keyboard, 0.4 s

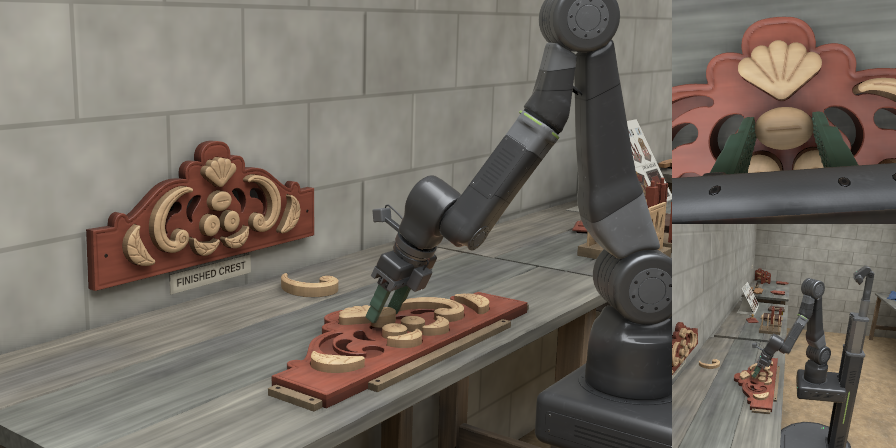R 87 482 1523, -34 90 28, 64 -1 77, 52. Base. Camera 533, 0 21 98, 100 -1 0

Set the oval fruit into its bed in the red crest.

> f11 x10
